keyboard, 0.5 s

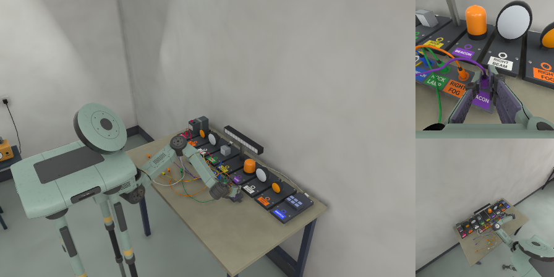R 148 1241 1369, 46 56 69, 83 0 -56, 12. Base. Camera 1301, -1 55 84, 100 1 0

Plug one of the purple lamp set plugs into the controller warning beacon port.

> f8 w1 x12
